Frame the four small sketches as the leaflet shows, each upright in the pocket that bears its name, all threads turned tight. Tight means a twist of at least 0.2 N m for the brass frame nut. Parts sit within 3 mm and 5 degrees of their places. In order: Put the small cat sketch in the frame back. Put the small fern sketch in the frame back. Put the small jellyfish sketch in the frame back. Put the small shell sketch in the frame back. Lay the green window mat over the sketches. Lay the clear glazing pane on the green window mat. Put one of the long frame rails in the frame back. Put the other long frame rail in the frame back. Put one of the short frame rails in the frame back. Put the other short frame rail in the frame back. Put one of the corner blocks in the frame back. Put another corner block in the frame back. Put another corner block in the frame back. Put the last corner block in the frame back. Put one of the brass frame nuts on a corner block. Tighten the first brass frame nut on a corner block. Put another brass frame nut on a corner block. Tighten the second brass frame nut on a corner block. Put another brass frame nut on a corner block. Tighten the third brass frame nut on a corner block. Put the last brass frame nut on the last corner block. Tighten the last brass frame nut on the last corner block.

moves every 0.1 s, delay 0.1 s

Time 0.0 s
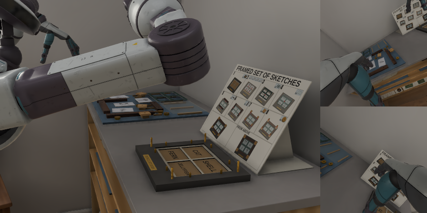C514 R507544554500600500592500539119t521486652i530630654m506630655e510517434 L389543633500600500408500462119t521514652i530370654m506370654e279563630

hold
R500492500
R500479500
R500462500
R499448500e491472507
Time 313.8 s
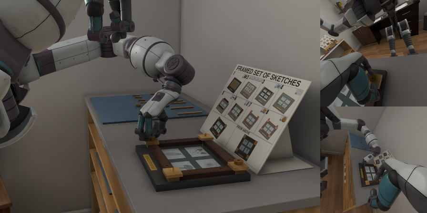C514 R476512419500600500537500593016t524532633i526584635m508555593e432545334 L493596520498600500543501590017t524468633i526416635m509445593e438518628

L500499502498452499500
L499498502498461499500e471458506
L499499501499467499500
L499499501499471499500
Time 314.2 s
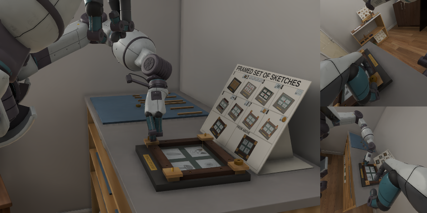C514 R476512419500600500537500593016t524532633i526584635m508555593e432545334 L493596521499600498478502597017t524468633i526416635m509445593e426500631

L499500501499478499500e487460485
L500499501500484498500e491469485
L500500501500487499500
L499500501500487500500e494466476
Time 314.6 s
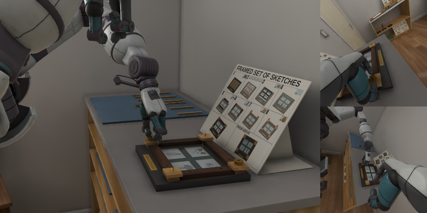C514 R476512419500600500537500593016t524532633i526584635m508555593e432545334 L493596521500600498449502586017t524468633i526416635m509445593e422485623

L500500501500487499500e494466474
L499500500501487499500e496476481
L499500500501487500500e498489491
L499500501500486500500e498497499
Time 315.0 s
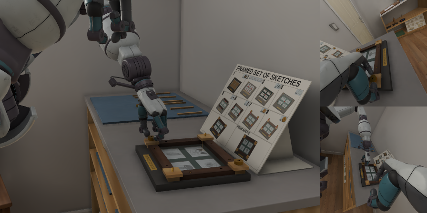C514 R476512419500600500537500593016t524532633i526584635m508555593e432545334 L492596521500600498433502575017t524468633i526416635m509445593e420476616

L500500501500483500500e500510510
L500500501500480500500e503526522
L500499501500478499500e506536526
L500499501500477499500e509536522
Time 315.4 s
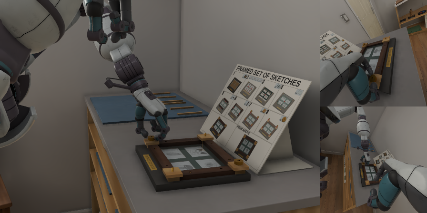C514 R476512419500600500537500593016t524532633i526584635m508555593e432545334 L492596522500600498416501555017t524468633i526416635m509445593e421484624

L500500500500475499500e513531513
L499500500501468500500
L499500500501461500500
L498500498501454500500e531489461
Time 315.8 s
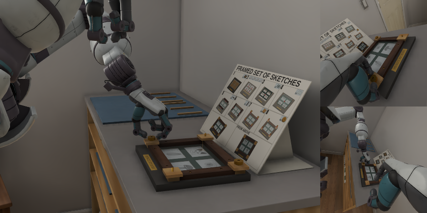C514 R476512420500600500537500593016t524532633i526584635m508555593e432545334 L492596522501600498401501514017t524468633i526416635m509445593e428492623

L498501498501449500500e536484446
L498500498502446500500
L498501498502446501500e542515455
L498502498502446501500e543535467
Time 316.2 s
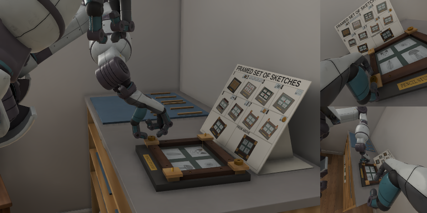C514 R476512419500600500537500593016t524532633i526584635m508555593e432545334 L491596522502600498418501442017t524468633i526416635m509445593e444491605

L498504499502445502500
L497504498502449502500t500497500i500503500
L497503496502458502500t500493500i501506500e519509471
L498503497502470502500t500490500i501509500
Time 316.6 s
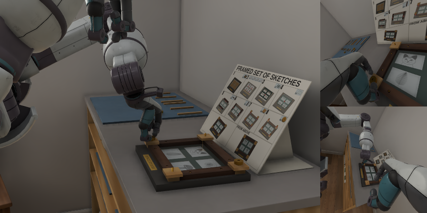C514 R476512420500600500537500593016t524532633i526584635m508555593e432545334 L491597522501600500482500402015t524466633i526418635m509445593e456501593

L499503499501485502500t500501500i500499500
Lt501500499i500500499m500500498
Lt501497497i500504497m500501496
Li501505498
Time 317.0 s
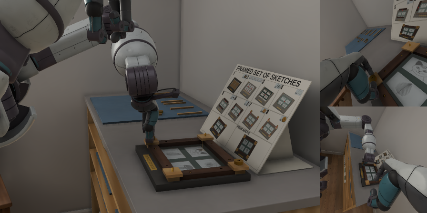C514 R476512419500600500537500593016t524532633i526584635m508555593e432545334 L491597521500600501501501400011t524464633i526420635m509445592e457502590

Lt501497499i501503499m500500496
Lt501500500i500499500m500500496
L500501500500506500500m500500496
L500501501500519500500t500497500i500502500m500500496
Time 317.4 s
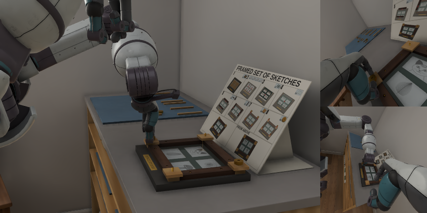C514 R476512419500600500537500593016t524532633i526584635m508555593e432545334 L491598521499600501500501400010t524464632i526421634m509446586e457502591

L500500502500532500500i500504500m500500496
L500500502500544500500m500500496e483490526
L500500502499551500500t500496499i501504499
L500499502499553500500t500495498m500499498e472497545
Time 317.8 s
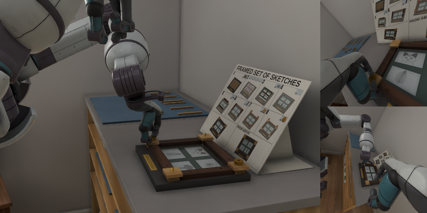C514 R476512419500600500537500593016t524532633i526584635m508555593e432545334 L491598522500600501450501414009t525463633i526422635m509446581e451499601

L501500502499554499500t500494498i501505498m500499498e467501551
L501500502499554499500i501506498m500499498
L501499501498553500500t500494498i501506498m500499499e460513556
L502500501498550500500t500492497i501507497
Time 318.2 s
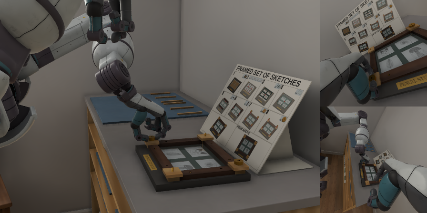C514 R476512419500600500537500593016t524532633i526584635m508555593e432545334 L491598522500600501403501475008t525462633i527422635m509445579e437501621

L501500501498547499500i501507497e464514542
L501500501498541500500
L501500500498535500500e478497517
L501500500498533501500e483488508
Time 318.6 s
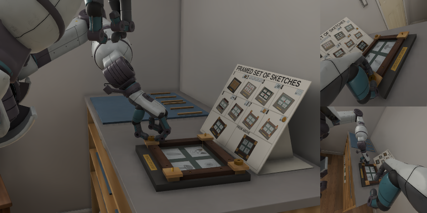C514 R476512419500600500537500593016t524532633i526584635m508555593e432545334 L492598522501600500408501539008t525461632i527423634m509444579e425503633

L501500500498530501500
L501500500498527500500
L501500500498525500500e498516510
L501499499499524501500e503540517
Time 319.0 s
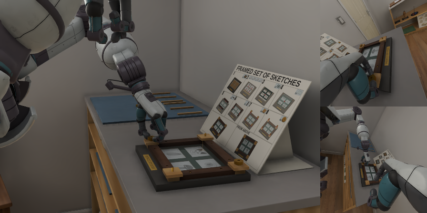C514 R476512419500600500537500593016t524532633i526584635m508555593e432545334 L492597521501600499433502574008t524461632i526422634m509444579e422504635

L501500499499526501500
L501500499499528501500
L501500499499529501500
L501500499500531501500
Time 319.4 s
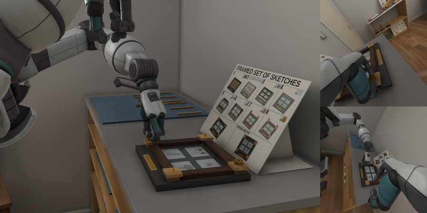C514 R476512420500600500537500593016t524532633i526584635m508555593e432545334 L493597521501600498466502594008t524461633i526422635m509444579e426523640

L501500498500536501500e522536491
L500500498500541501500
L500500497500546501500e534529474
L500500497500550501500e538521466
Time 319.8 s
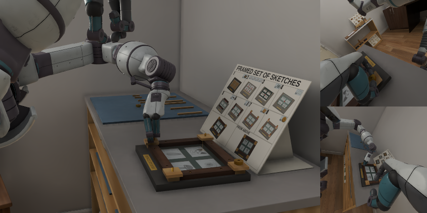C514 R476512419500600500537500593016t524532633i526584635m508555593e432545334 L493597521501600497521502598008t524461632i526422634m509444579e437537634

L499500497501553501500e540513459
L499500498502554501500e540507454
L498500498502554501500e536496453
L498500498502554501500e532489453
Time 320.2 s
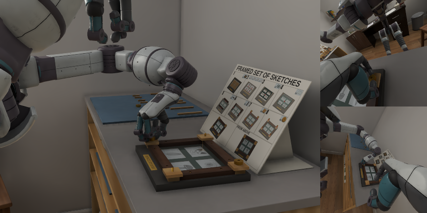C514 R476512419500600500537500593016t524532633i526584635m508555593e432545334 L492597520499600497584502555008t524461632i526422634m509444579e452541617

L498500498502549501500
L498500499502541500500e519484466
L498499499502528500500t500496499i501504499e510473477
L498499499502513500500t499500500i500500501
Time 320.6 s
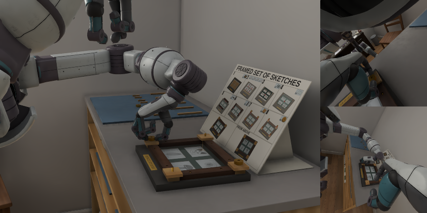C514 R476512419500600500537500593016t524532633i526584635m508555593e432545334 L492598520498600498600502492008t525462632i526423634m509444579e460534604

Li500499500
Lt499500499
L500499500t500500499i500499499
Lt500501500i500498500
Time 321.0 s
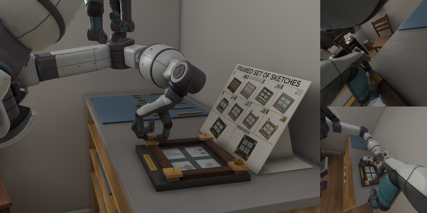C514 R476512420500600500537500593016t524532633i526584635m508555593e432545334 L491598520498600499599502485011t524464633i527421635m509444579e460533603

Lt499504501i499495500
Lt499505501i499496500
Lt500503500m500500501
Lm500501507
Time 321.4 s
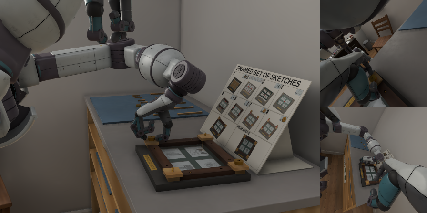C514 R476512419500600500537500593016t524532633i526584635m508555593e432545334 L491597520498600499599502485017t524468634i526417634m509444579e460533603

L500500500500493500500m500500507
L501498500500481500500i500499501m500500507e494500511
L502497500500468500500m500500507e488497520
L501497501500457500500m500501506
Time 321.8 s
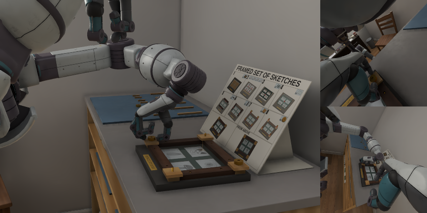C514 R476512419500600500537500593016t524532633i526584635m508555593e432545334 L492597520498600500600502504018t524468633i526416635m509445587e458533607

L501498502499451500500m500501504e474500540
L502499502499449500500m500500502e470495541
L502500502499453500500m500500501
L501501501498461499500e472494532
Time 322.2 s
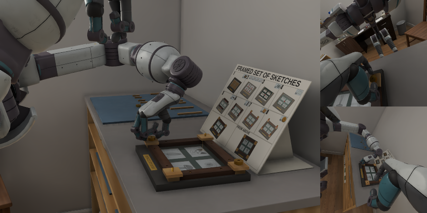C514 R476512420500600500537500593016t524532633i526584635m508555593e432544334 L493596520498600500573501569017t524468633i526416635m509445592e447531622

L499503500498474499500
L500500500498488500500
hold
hold
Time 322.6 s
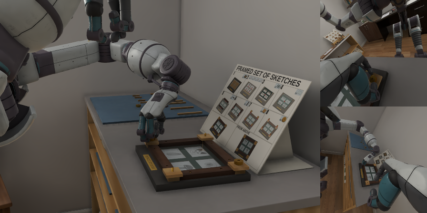C514 R475512419500600500537500593016t524532633i526584635m508555593e431544334 L493596520498600498548502588017t524468633i526416635m509446593e442530628

hold
L500501501t500497500i500504500
L500502501t500493500i501507500
L500503501t500490500
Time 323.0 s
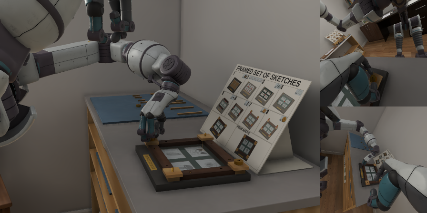C514 R476512419500600500537500593016t524532633i526584635m508555593e432544334 L493597520499600498548503588015t524467633i526418635m509446593e441530628

Lt500491500i501505500
L500501500t501497498i501507497m500500499
Lt502489493i503515492m500501496
Lt502482490i504521488
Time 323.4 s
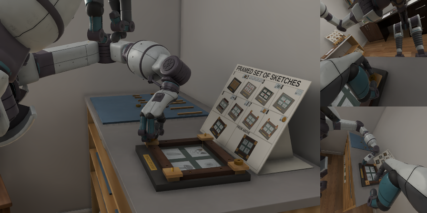C514 R476512419500600500537500593016t524532633i526584635m508555593e432544334 L493597521499600497548503588009t524462633i526421636m509446592e441530628

Lt502482491m500500496
Lt502480491i503521490m500500496
Lm500500496
Lm500500496
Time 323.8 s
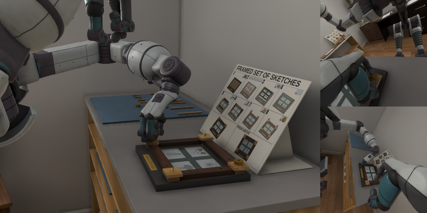C514 R476512419500600500537500593016t524532633i526584635m508555593e432544334 L493597520498600498548503588007t524462632i528423634m509446586e441531628

L501500500500506500500m500500496
L500500499500513500500e509503491
L500500499500516500500t504480491m500500497
L500500499501516500500
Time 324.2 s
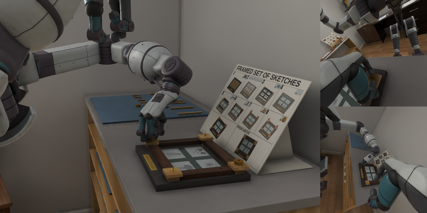C514 R476512419500600500537500593016t524532633i526584635m508555593e432545334 L492597520499600497558503581006t524461632i527424635m509446582e444532626

L500500499501516500500m500499498e512500486
L500500500500515500500
L500500500500510500500
Lm500499499
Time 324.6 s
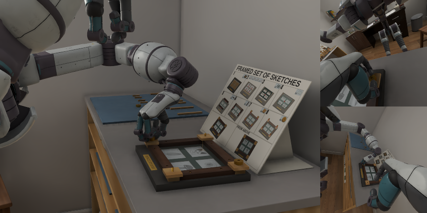C514 R476512419500600500537500593016t524532633i526584635m508555593e432545334 L492597520498600497575503566007t526461632i527424635m509445580e448533621

hold
hold
L500500500501507500500
L500500500500514500500e509499488
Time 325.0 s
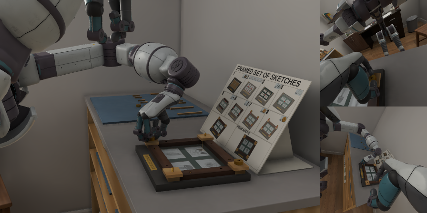C514 R476512419500600500537500593016t524532633i526584635m508555593e432545334 L492597520498600498576503565007t526461632i527424635m509444579e449533620

L500501499500516500500
L500500500500515500500
L500500500501510500500
hold
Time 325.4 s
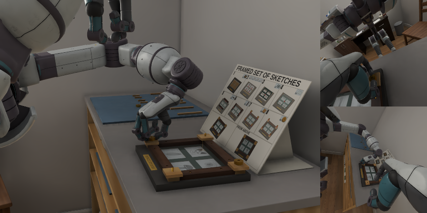C514 R476512419500600500537500593016t524532633i526584635m508555593e432545334 L492597520498600498589503546007t526461633i527424635m509444579e453534615

hold
L500500500500506500500
L500500500500513500500e507498489
L499501500500516500500
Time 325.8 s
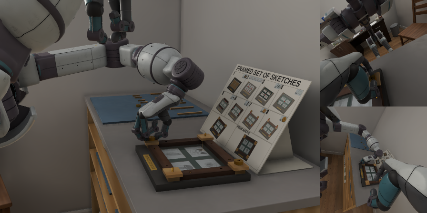C514 R476512419500600500537500593016t524532633i526584635m508555593e432545334 L492597520498600498592502540007t526461633i527424635m509444579e454533613

L499500500500516500500
L499500500500516500500
L500501500501515500500e507497488
L500500500501509500500
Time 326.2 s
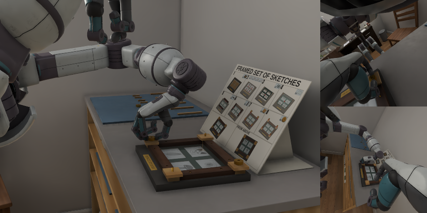C514 R476512419500600500537500593016t524532633i526584635m508555593e432545334 L492597520498600498598502517007t527461633i527424635m509444579e457534608

hold
hold
hold
L500500500500507500500
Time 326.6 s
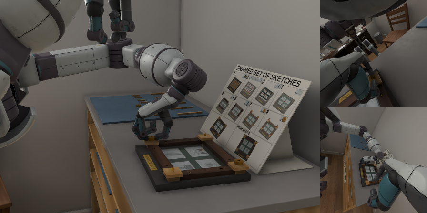C514 R476512419500600500537500593016t524532633i526584635m508555593e432545334 L492597520498600499599502513007t527461633i527424635m509444579e458533608

L499500500500514500500
L499500500500517500500e506498489
L499501499500516500500
L500500499501510500500
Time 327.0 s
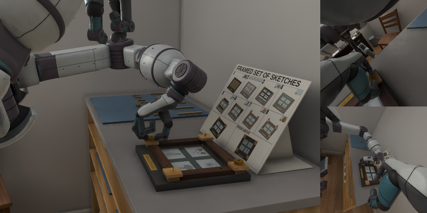C514 R476512419500600500537500593016t524532633i526584635m508555593e432545334 L492597520498600499600502493007t527461633i527424635m509444579e460533604

L500500500
Lt498481490
hold
L500500500500502500500
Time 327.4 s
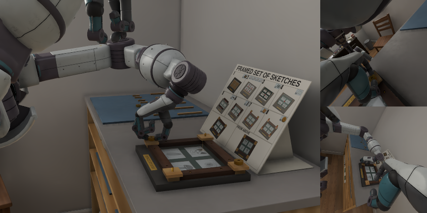C514 R476512419500600500537500593016t524532633i526584635m508555593e432545334 L492597520498600500599502488007t528461632i527424635m509444579e460533603

L500500500500507500500e501497497
L499500500500512499500e502487492
L499500500500514499500e502479489
L499500500500513500500
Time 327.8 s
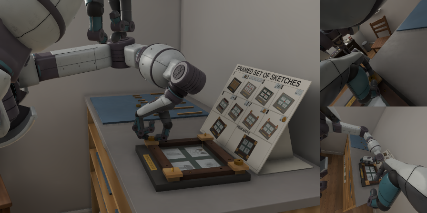C514 R476512419500600500537500593016t524532633i526584635m508555593e432544334 L491597520498600500597502477007t527461632i527424635m509444579e461528600

L500500500500508500500
L500500500500504500500
hold
hold
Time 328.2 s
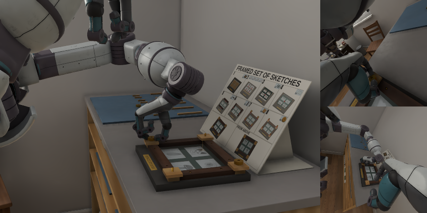C514 R476512419500600500537500593016t524532633i526584635m508555593e432545334 L491598520498600500595502467007t527461632i527424635m509444579e461528599

L500500500500505500500e500486495
L500500500500509500500e500478490
L499500500500508499500
L500500500
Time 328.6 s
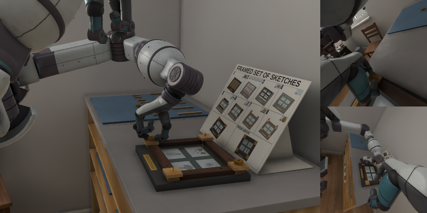C514 R476512419500600500537500593016t524532633i526584635m508555593e432544334 L491598520498600500592502461007t527461632i527424635m509444579e461522597

hold
L500500500
Lt499486494i503516492
Lt499495498i501506498
Lt500501500i499500500
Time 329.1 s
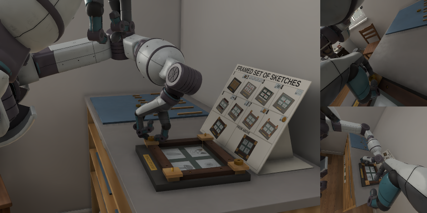C514 R476512419500600500537500593016t524532633i526584635m508555593e432544334 L491597520498600500591502459008t528462633i527423635m509444579e461522597

Li499500500
Li500499500
Lt499500500
Lt499503500i500497500
Lt499507501i499493499m500501504
Lt498507500i499492499m500500507
